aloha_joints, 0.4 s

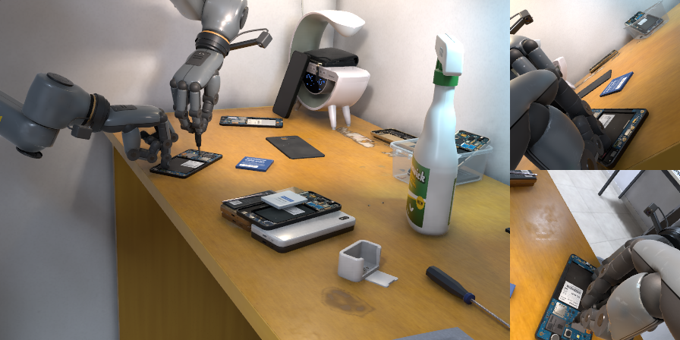R joints 60 18 -69 47 83 -106 -155, 545 -145 64, 0 0 -100, -97 -26 0, 1, tips 17 37 123, 24 54 124, 6 55 124, -14 43 56. L joints 10 1 -66 65 -66 -46 97, 465 -154 16, 46 -13 -88, -85 23 -48, 0, tips 24 -44 81, 23 -40 120, 6 -44 75, -13 -40 67. Torso joints 722. Base. Camera -174 -1048 377, 65 68 -32, 73 -68 4
[0.182, 0.020, -1.152, 1.141, -1.155, -0.796, 1.698, 0.00, 0.024, -0.044, 0.081, 0.023, -0.040, 0.120, 0.006, -0.044, 0.075, -0.013, -0.040, 0.067, 1.051, 0.316, -1.205, 0.825, 1.457, -1.846, -2.708, 0.01, 0.017, 0.037, 0.123, 0.024, 0.054, 0.124, 0.006, 0.055, 0.124, -0.014, 0.043, 0.056, 0.722, 0.000, 0.000, 0.000]

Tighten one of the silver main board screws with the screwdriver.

[0.188, 0.016, -1.153, 1.118, -1.156, -0.793, 1.707, 0.00, 0.023, -0.044, 0.080, 0.023, -0.035, 0.118, 0.006, -0.044, 0.076, -0.013, -0.040, 0.067, 1.054, 0.325, -1.199, 0.837, 1.460, -1.855, -2.703, 0.00, 0.018, 0.053, 0.118, 0.024, 0.049, 0.122, 0.006, 0.044, 0.118, -0.014, 0.043, 0.056, 0.721, 0.000, 0.000, 0.000]
